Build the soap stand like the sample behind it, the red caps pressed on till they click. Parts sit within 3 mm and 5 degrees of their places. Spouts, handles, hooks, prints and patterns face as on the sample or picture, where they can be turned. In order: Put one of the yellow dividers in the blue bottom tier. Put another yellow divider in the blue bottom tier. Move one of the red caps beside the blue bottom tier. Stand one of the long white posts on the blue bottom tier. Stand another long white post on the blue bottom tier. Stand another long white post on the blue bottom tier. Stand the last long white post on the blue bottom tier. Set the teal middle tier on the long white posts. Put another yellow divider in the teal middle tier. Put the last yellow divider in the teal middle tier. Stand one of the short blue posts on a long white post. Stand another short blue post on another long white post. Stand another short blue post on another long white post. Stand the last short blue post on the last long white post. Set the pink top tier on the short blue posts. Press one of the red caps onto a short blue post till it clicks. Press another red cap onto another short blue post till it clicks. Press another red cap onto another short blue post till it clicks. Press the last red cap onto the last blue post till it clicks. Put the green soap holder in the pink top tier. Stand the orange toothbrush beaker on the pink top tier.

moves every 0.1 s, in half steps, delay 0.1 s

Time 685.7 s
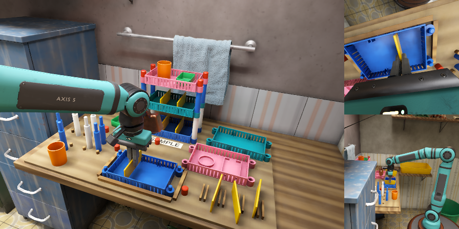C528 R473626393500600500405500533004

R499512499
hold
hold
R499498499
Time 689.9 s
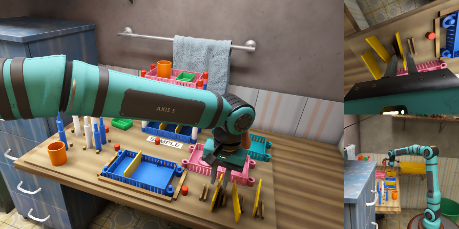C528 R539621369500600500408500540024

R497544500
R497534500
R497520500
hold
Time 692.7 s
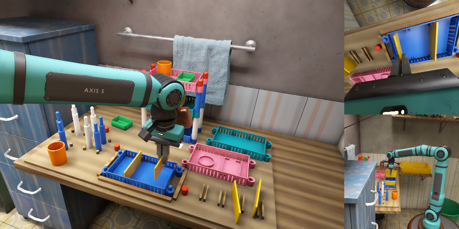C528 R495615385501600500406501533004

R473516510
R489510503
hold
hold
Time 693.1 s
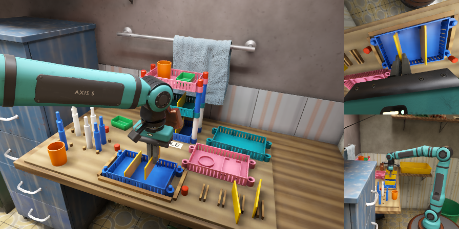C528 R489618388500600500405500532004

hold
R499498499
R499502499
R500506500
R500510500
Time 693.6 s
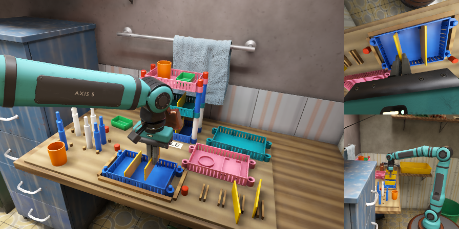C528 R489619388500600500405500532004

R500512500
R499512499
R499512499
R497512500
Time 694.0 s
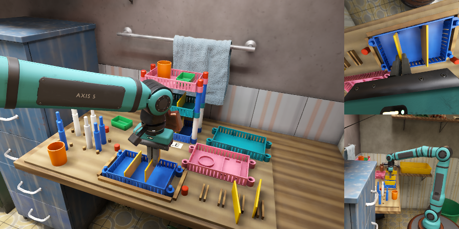C528 R489621388500600500405500532004

R497512500
R497512500
R499512499
R499512499
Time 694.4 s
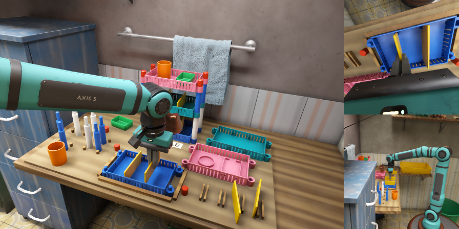C528 R489623388500600500405500532004

R499512499
R499512499
R499512499
R499512499
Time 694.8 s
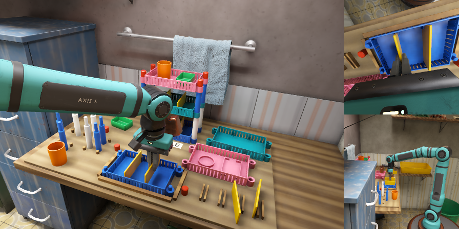C528 R489625388500600500405500532004

R499512499
R499512499
R497510500
R497508500
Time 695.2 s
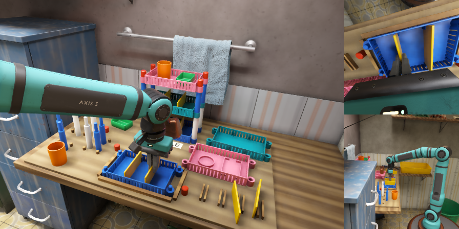C528 R489627388500600500405500532004

hold
R499500499
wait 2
R499500499500500500510
hold
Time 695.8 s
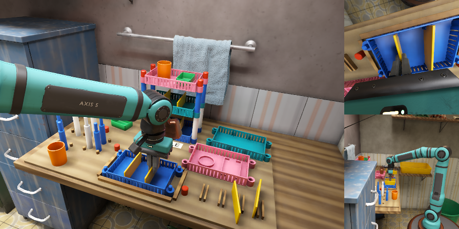C528 R489628388500600500405500532004

hold
hold
hold
hold
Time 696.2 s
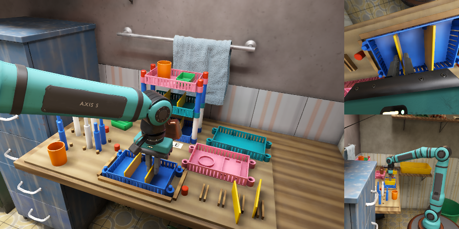C528 R489628388500600500405500532014

R499470499
R497444503501502499500
R496426518513504493500
R495426538524506490500
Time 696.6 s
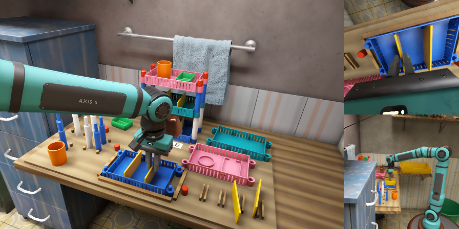C528 R489624388500600500405500532014

R494438562535508488500
R491454579540510486522
R491470590543510483500
R489482595543510483500
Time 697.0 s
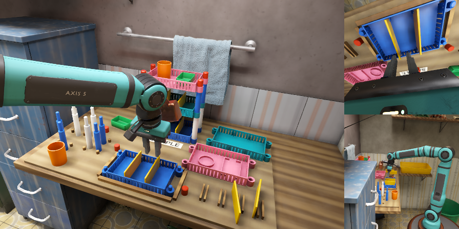C528 R488615397507598517407500536035

R489492597543510481500
R491502596543510481500
R492512595543512481500
R492522592543510481500
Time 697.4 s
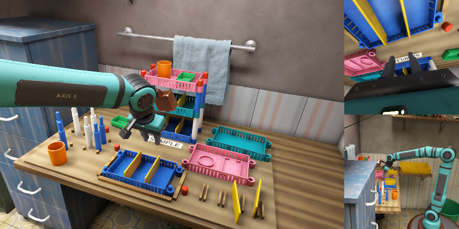C528 R487614412517591537409500541036

R494528585540510481500
R495534575537510481500
R498534558531508483500
R498534541526506486500
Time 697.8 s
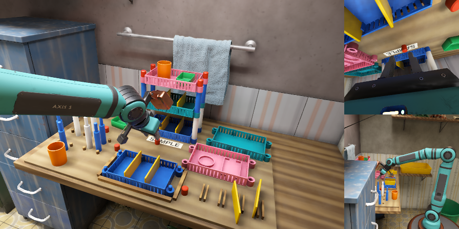C528 R486619425528580553411500546036

R497530523517504492500
R497522511
R497514503
hold
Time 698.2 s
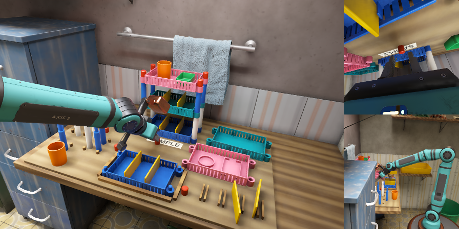C528 R486623429533573560412500548036

hold
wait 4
R501498499
hold
hold
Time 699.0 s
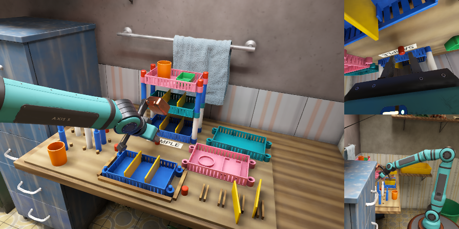C528 R486624429533573560412500548036

R499498499
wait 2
R503508509
R510520518
R515536530
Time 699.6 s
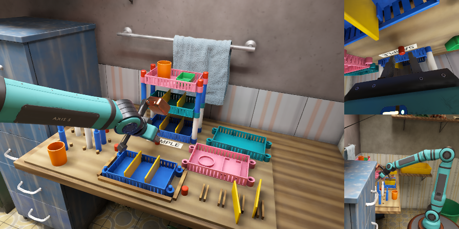C528 R486625430533573560412500548036

R521544536
R518540533
R515532527
R508518517
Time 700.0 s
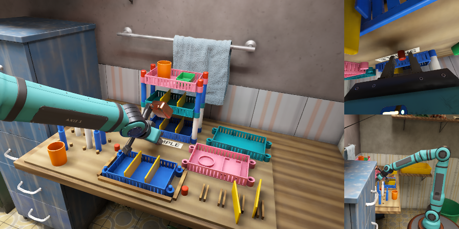C528 R489631435533573560412500548036

hold
hold
R500500500500500500474
hold
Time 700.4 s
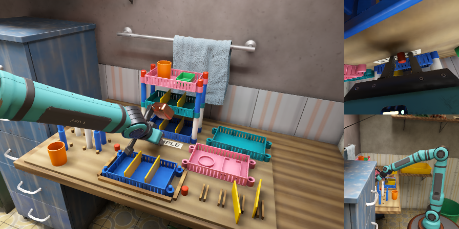C528 R490633436533573560412500548035

hold
R499498499
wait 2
R499482499
R496468496
R479452487500494500500
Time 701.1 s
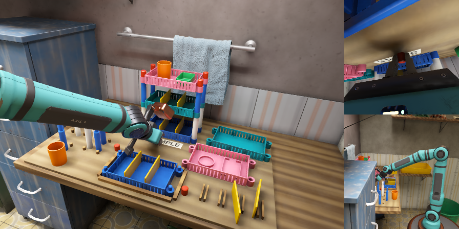C528 R490632436533573560412500548020

R456448476500486500500
R427450457501476499500
R403456444500468500500
R389462435500462500500
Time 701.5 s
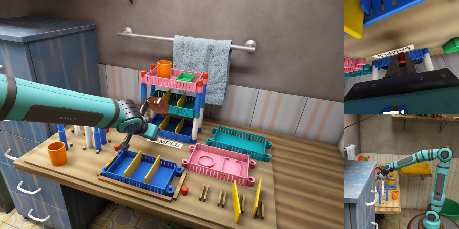C528 R484625433529573562409500542020

R380466432500460500500
R379470431501462501500
R376476431501468501500
R378486430500478500500
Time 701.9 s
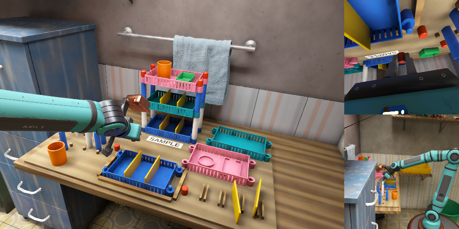C528 R466620422516573567403501523020

R379500428
R383516424499494501500
R390528423
R400536427
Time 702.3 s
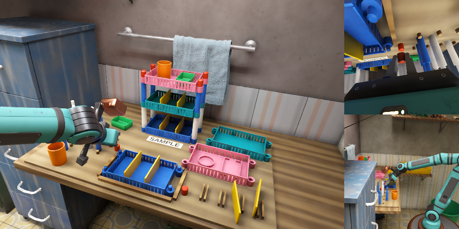C528 R448620412511573568401501516020

R414540433
R433540446
R448538458
R469532474
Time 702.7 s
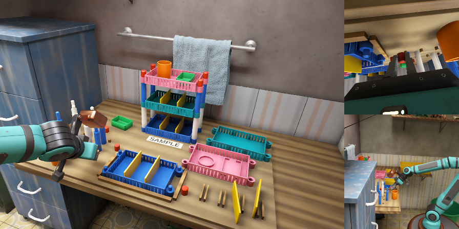C528 R435626402511573568401500515020

R483526486
hold
hold
hold
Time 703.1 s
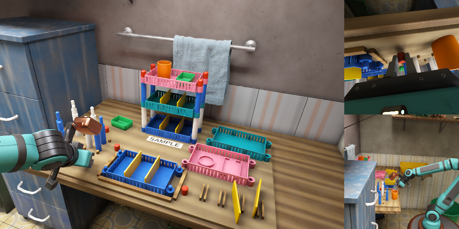C528 R432631399510573568401500515020

hold
R500500500
R500504500
R500508500
R500512500
R500512500
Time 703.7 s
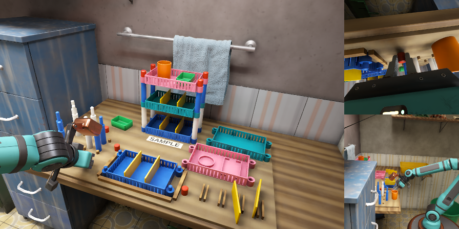C528 R432632399510573568401500515020

hold
R500504500
hold
hold
hold
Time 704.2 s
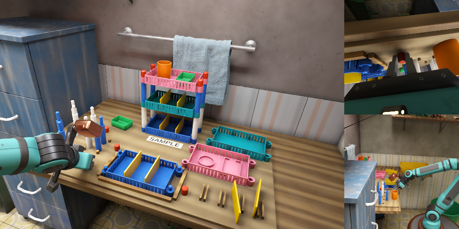C528 R432633400510573568401500515020

hold
R500500500
hold
hold
R500500500500500500510
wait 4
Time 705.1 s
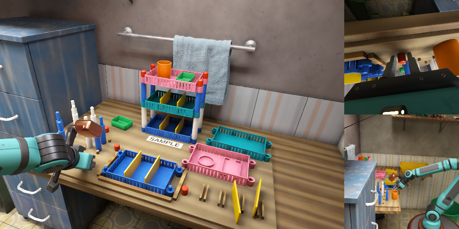C528 R432633400510573568401500515030

hold
R500474500
R500448500497500500500
R499420504487500501500
R496408510475500503500
R494404520463500505500
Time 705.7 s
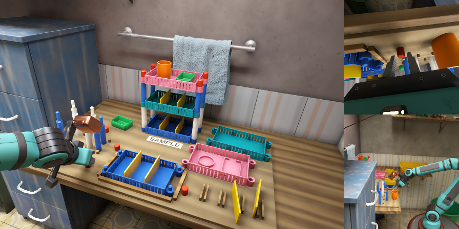C528 R432628400510574567401500515030

R494404528459500507503
R495404535456500507500
R494406537456500507500
R493406541456500507500
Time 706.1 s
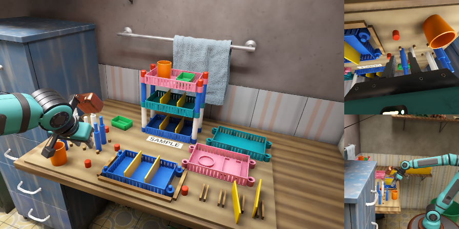C528 R431613403508586551401500515033

R491410545456500507500
R487416555456500507500
R484430563456500507500
R478452572456500507500
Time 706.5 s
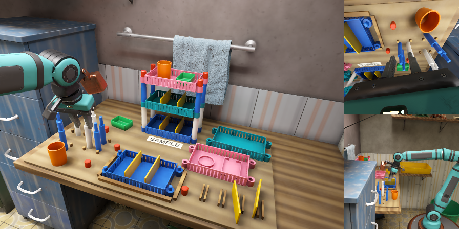C528 R430599410505596529401500515033

R477474573460500505500
R478500563466500505500
R481514549473500504500
R487520530
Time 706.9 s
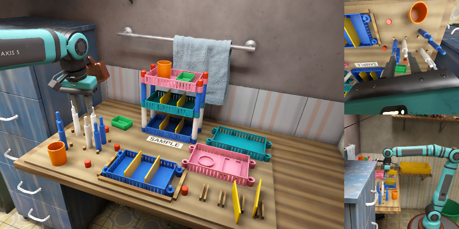C528 R427594421502600508401501515033

R491520514
hold
hold
hold
